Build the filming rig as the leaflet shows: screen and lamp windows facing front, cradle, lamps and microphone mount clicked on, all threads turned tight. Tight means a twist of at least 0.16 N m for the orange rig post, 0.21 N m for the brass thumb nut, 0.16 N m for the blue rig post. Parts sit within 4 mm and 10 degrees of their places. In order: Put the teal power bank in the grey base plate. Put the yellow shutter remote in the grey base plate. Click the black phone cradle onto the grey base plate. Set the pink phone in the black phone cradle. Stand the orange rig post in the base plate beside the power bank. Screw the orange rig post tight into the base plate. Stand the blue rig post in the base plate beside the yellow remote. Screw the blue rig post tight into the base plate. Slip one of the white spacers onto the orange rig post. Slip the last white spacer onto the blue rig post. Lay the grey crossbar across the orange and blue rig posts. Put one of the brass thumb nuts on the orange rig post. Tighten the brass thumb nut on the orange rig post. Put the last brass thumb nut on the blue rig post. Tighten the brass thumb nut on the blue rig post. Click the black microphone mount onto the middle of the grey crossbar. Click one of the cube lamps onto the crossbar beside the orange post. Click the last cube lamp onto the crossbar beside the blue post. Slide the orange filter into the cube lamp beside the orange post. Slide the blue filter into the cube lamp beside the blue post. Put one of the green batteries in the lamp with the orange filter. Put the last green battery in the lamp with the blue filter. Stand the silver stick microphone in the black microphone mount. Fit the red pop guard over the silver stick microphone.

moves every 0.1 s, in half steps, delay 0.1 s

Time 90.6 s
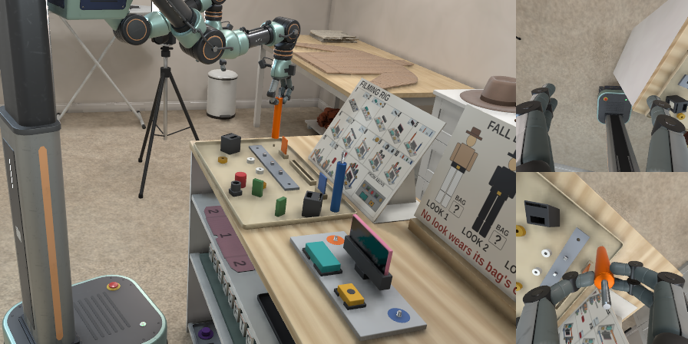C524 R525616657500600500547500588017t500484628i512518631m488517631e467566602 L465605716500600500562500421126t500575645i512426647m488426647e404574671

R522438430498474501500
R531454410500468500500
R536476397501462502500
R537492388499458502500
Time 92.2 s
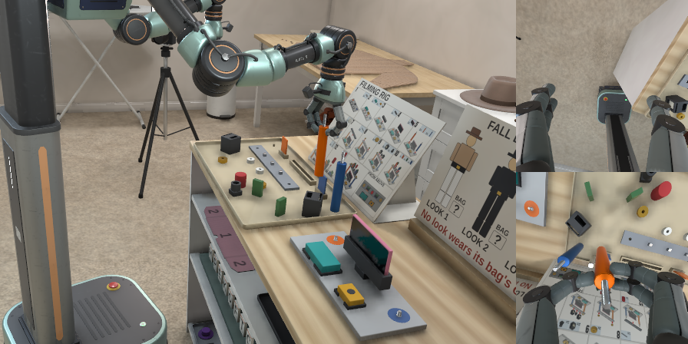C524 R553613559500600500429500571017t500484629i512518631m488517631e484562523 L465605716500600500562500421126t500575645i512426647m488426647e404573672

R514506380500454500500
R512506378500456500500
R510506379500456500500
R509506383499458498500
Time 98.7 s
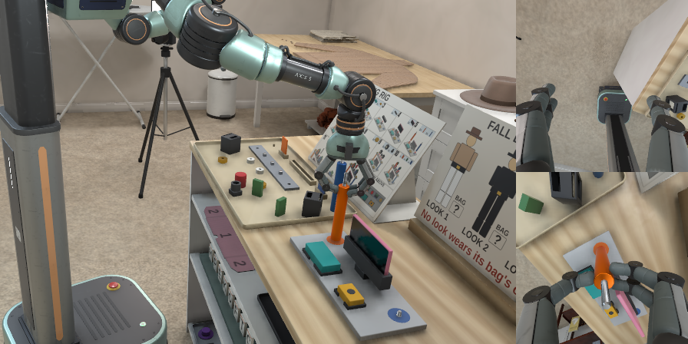C524 R558626513503600499596496471017t500483629i512517630m488517631e480544502 L465605716500600500562500421126t500575645i512426647m488426647e404573672

R497498503499612498500
R497498503500616500500
R497498503500616500500
R496498501499616498500
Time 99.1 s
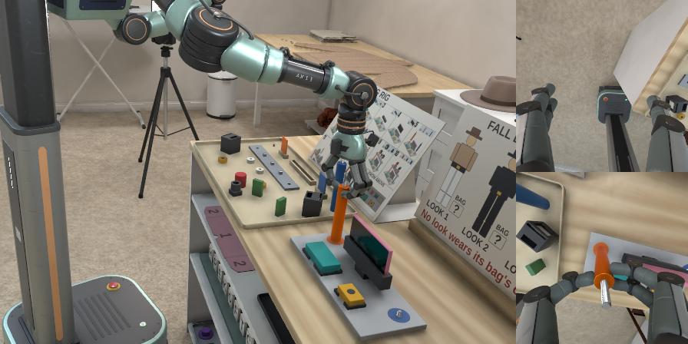C524 R558626513501600496531496405017t500483629i512517630m488517631e481546503 L465605716500600500562500421126t500575645i512426647m488426647e404573672

R496498501499616498500
R498498501500616500500
R498498501500618500500
R498498501500618500500
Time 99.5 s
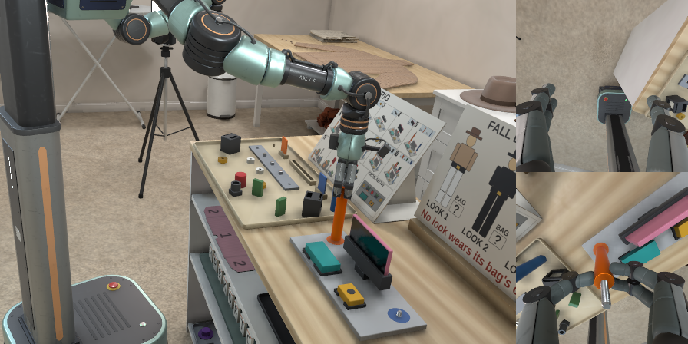C524 R558626513498600497448496414017t500483629i512517630m488517631e482548506 L465605716500600500562500421126t500575645i512426647m488426647e404573672

R498498501500612500500t500507497i500492495m500492495
R496498501499592498500t500502499i500498499m500498499
R496498501499564498500t500499500i500501500m500501500
R496498501500534500500t500497500i500503500m500503500
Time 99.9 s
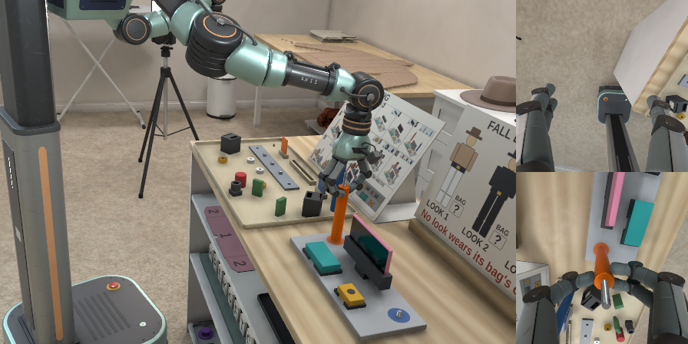C524 R559626513497600498410497456018t500483629i512518631m488517631e483548507 L465605716500600500562500421126t500575645i512426647m488426647e404573672

R496498501500504500500t500497500i500503500m500504500
R494498502500468500500
R496496501499438498500
R496496499499410498500t500499500i500501500
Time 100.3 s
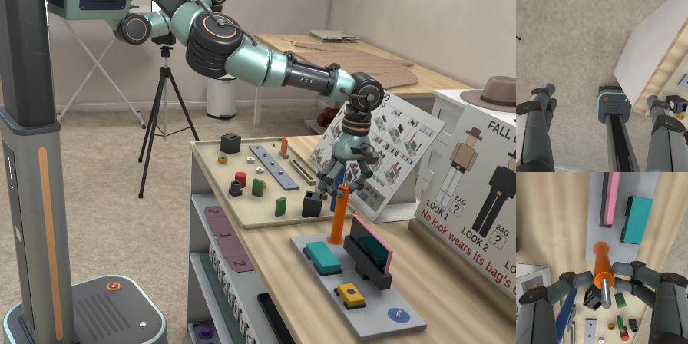C524 R558626513498600497425497434024t500480629i512521631m488521631e482548507 L465605716500600500562500421126t500575645i512426647m488426647e404573672

R496496499502390499500
R494496500502382499500
R494496500502382499500t500499501
R494496500502380499500
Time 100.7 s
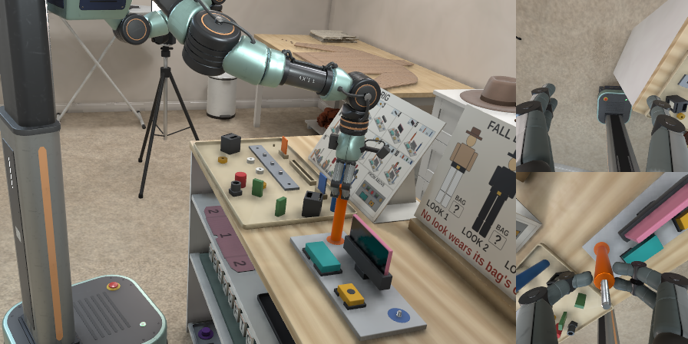C524 R558626513500600498491498400025t500479629i512521631m488521631e481547505 L465605716500600500562500421126t500575645i512426647m488426647e404573672

R496496501502380499500
R496496499500382500500t500499500
R495496497500386500500
R496496499501386502500
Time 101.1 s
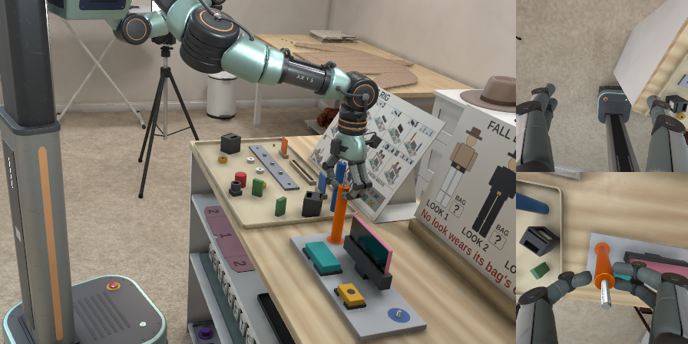C524 R558626513501600499577498436026t500478629i512521631m488521631e481546503 L465605716500600500562500421126t500575645i512426647m488426647e404573672

R496496499501388502500
R496498499501388502500
R497496497500388500500
R498496499500386500500
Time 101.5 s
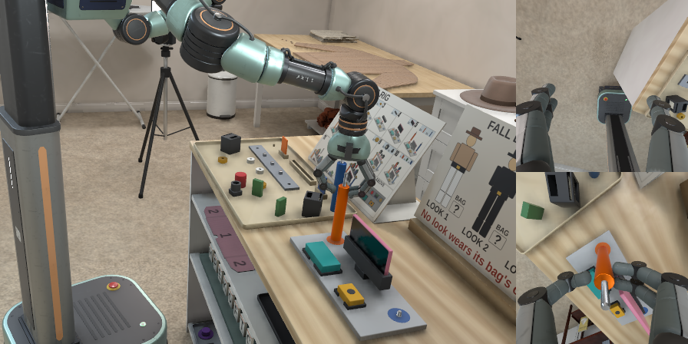C524 R558626513500600500600500504026t500478629i512521631m488521631e481546503 L465605716500600500562500421126t500575645i512426647m488426647e404573672

R498496499500388500500
R498498499500386500500
R498498499500388500500
R498496499500388500500
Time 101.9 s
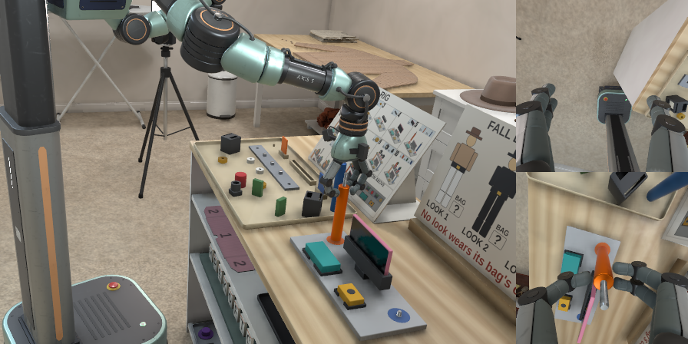C524 R558626512500600500564500577026t500478629i512521631m488521631e481546504 L465605716500600500562500421126t500575645i512426647m488426647e404573672

R498496501500386500500
R498496501498386501500
R498498501498386499500
R498496501500390500500
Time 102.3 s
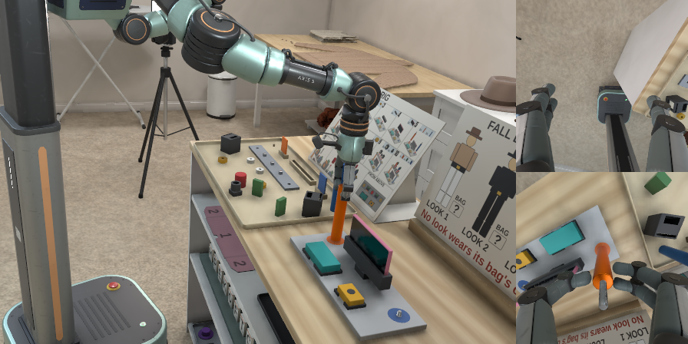C524 R558626512500600500486500599026t500478629i512521631m488521631e481546504 L465605716500600500562500421126t500575645i512426647m488426647e404573672

R496496501500386500500
R496496501500388500500
R498496501500388500500
R499496502500394500500t500505500i500495500m500495500
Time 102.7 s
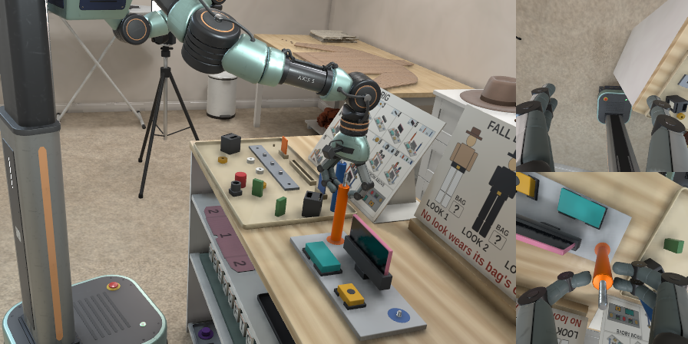C524 R559626513500600500417500555026t500478629i512521631m488521631e482546504 L465605716500600500562500421126t500575645i512426647m488426647e404573672

R497498503500414500500
R496498501500436500500i500495500m500495500
R496498499500468500500t500498500
Rt500502498i500497498m500497498
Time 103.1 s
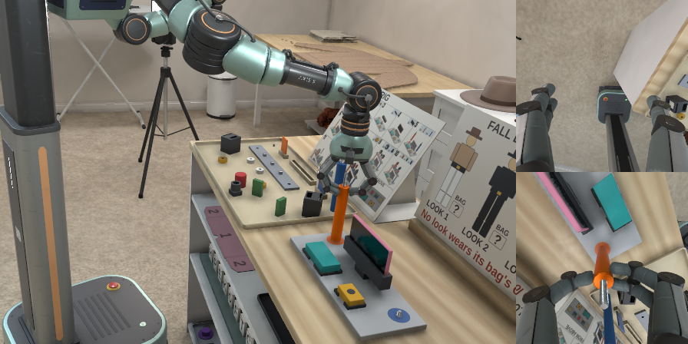C524 R559626513500600500401500511019t500481630i512517631m488517631e482547505 L465605716500600500562500421126t500575645i512426647m488426647e404573672

Rt500507495i500494496m500494496
Rt500509495i500493496
R498496501t500510496i500492497m500493497
R498494501499502498500t500509496
R498496501499522498500
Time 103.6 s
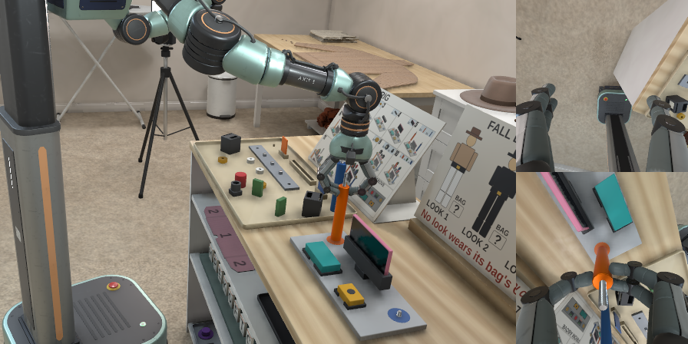C524 R558626513500600500401500512017t500482629i512517630m488516630e482547505 L465605716500600500562500421126t500575645i512426647m488426647e404573672

R498496501500548500500
R498496501500578500500t500509495i500491495m500492496
R498496499499602498500
R498496499501614498500t500510495i500490495m500491496
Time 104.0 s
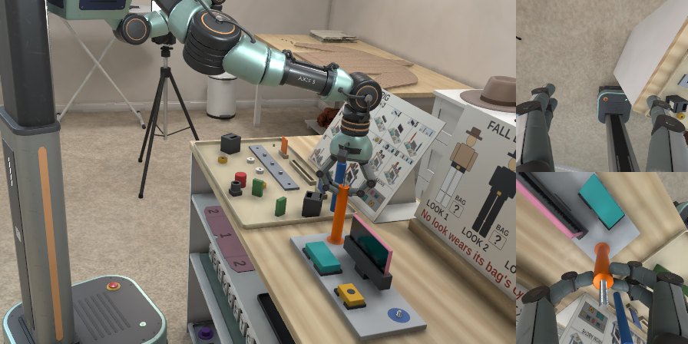C524 R558626513500600500421500561017t500483629i512517631m488516630e482547505 L465605716500600500562500421126t500575645i512426647m488426647e404573672

R498496499501618498500t500511494i500489495m500490495
R498496499500618500500t500512493i500488494m500489494
R498496499500616500500
R498496499500618500500
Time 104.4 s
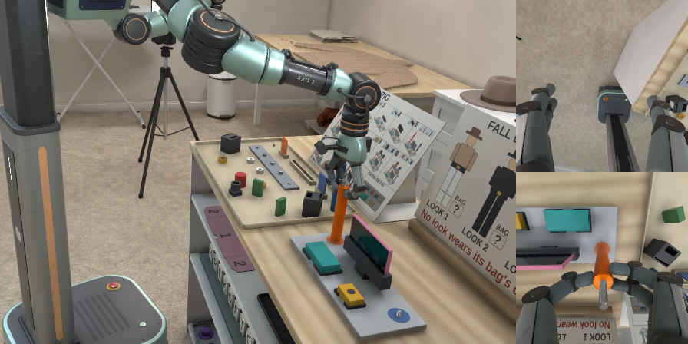C524 R558626512500600501495499600017t500483629i512517631m488516630e482547505 L465605716500600500562500421126t500575645i512426647m488426647e404573672

R498496499500614500500
R498496501500614500500
R498496499499612498500
R498496499499612498500
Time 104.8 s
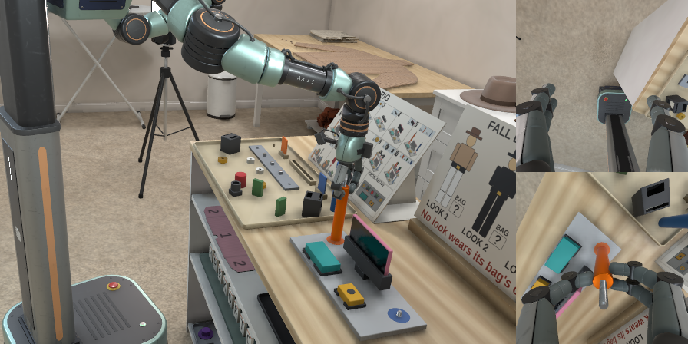C524 R558626512501600501571499570017t500483629i512517631m488516630e481546504 L465605716500600500562500421126t500575645i512426647m488426647e404573672

R498496499500614500500
R498496501500614500500
R498496501500612500500
R498496501500614500500
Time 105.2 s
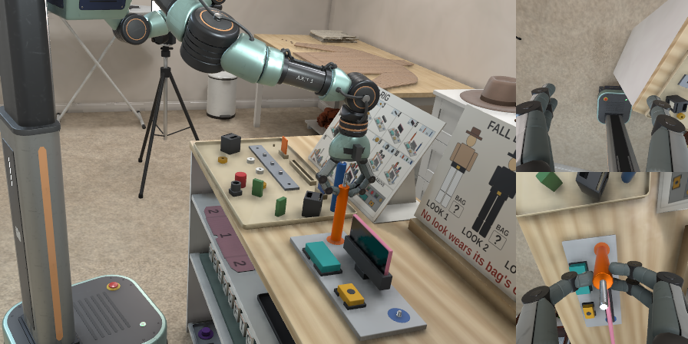C524 R558626513501600500600499494017t500482629i512516631m488516630e481546504 L465605716500600500562500421126t500575645i512426647m488426647e404573672

R498496501500612500500
R498496501500612500500
R498496501502614499500
R498496501502616499500
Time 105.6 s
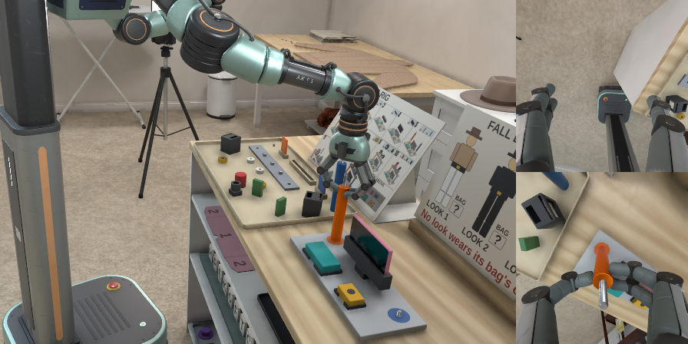C524 R558626513501600500570499429017t500482629i512516631m488516630e481546504 L465605716500600500562500421126t500575645i512426647m488426647e404573672

R498496501500618500500
R498496501500616500500
R498496501502618499500
R498496501502620499500
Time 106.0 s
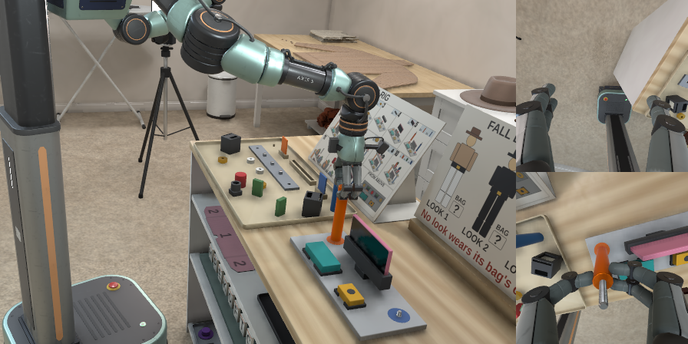C524 R558626513501600499492499400017t500483629i512517631m488516630e481546504 L465605716500600500562500421126t500575645i512426647m488426647e404573672

R498496501502620499500
R498496501500610500500t500508496i500493496m500493497
R498496501500590500500t500501499i500499499m500499499
R498496501502564499500t500499500i500501500m500501500
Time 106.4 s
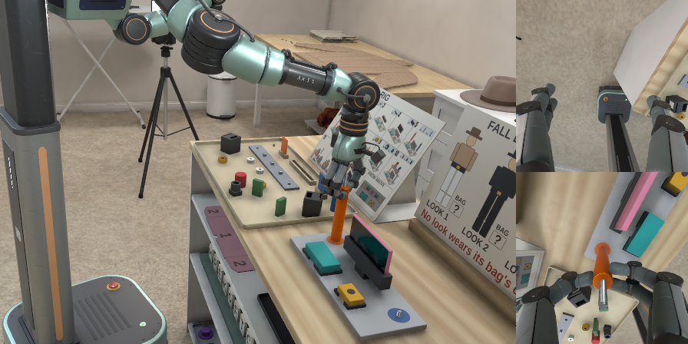C524 R558626513500600499421500439017t500482629i512517631m488516630e481547505 L465605716500600500562500421126t500575645i512426647m488426647e404573672

R496496499502530499500t500497500i500502500m500502500
R496498499500498500500t500496500i500503500m500503500
R496498499500466500500i500503500
R496498501500436500500m500503500
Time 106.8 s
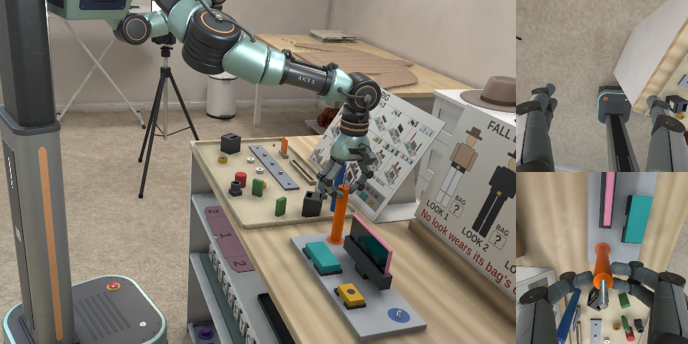C524 R559626513500600500415500447024t500479629i512520631m488519631e482547505 L465605716500600500562500421126t500575645i512426647m488426647e404573672

R496496499499408498500
R494496502499388498500m500501500
R494496502500384500500
R496496501500380500500
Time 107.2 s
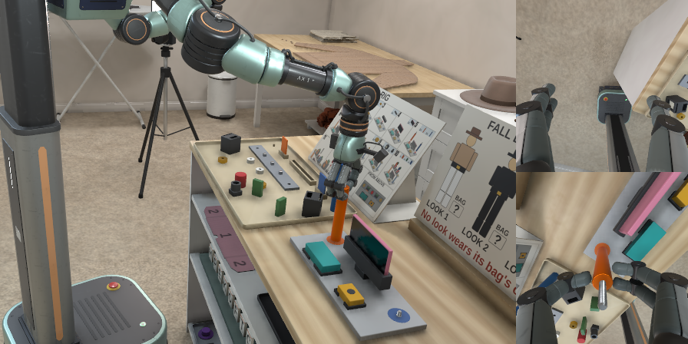C524 R558626513501600500476500403026t500478629i512521631m488521631e481546504 L465605716500600500562500421126t500575645i512426647m488426647e404573672

R496496499500382500500
R496496499498384501500
R496496499498386499500
R496496501500386500500
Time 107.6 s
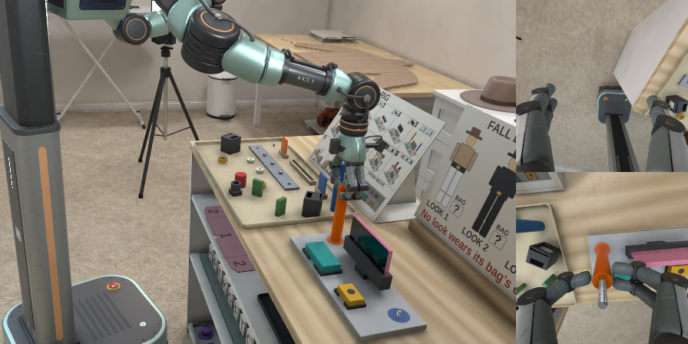C524 R558626513500600500550500413026t500478629i512521631m488521631e481546504 L465605716500600500562500421126t500575645i512426647m488426647e404573672

R496496499500388500500
R496496499500386500500
R496496499500388500500
R496496499500388500500
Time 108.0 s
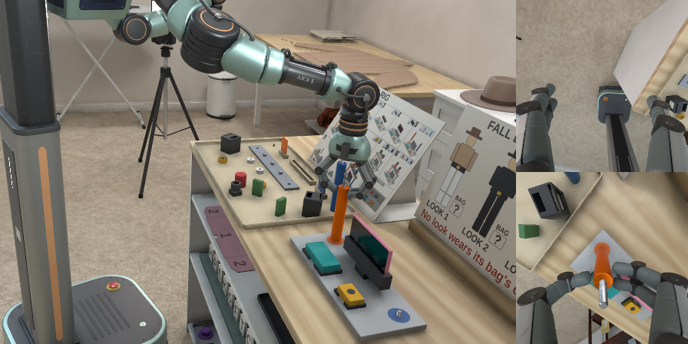C524 R558626513500600500598500479026t500478629i512521631m488521631e481546504 L465605716500600500562500421126t500575645i512426647m488426647e404573672

R498496499500388500500
R497496497499384498500
R498496499499388498500
R498496499498388501500
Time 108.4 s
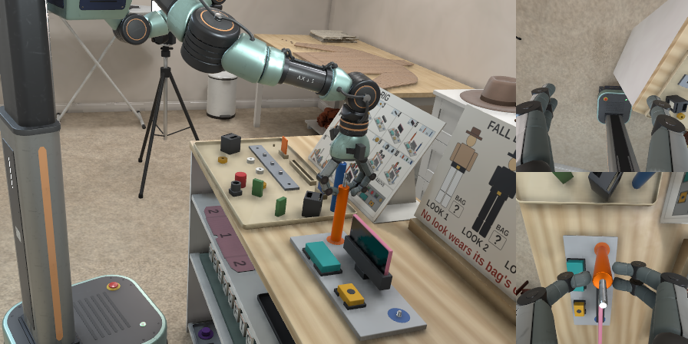C524 R558626512501600500581499558026t500478629i512521631m488521631e481545503 L465605716500600500562500421126t500575645i512426647m488426647e404573672

R498498501498386501500
R498498501500386500500
R498496501500388500500
R498496501500386500500
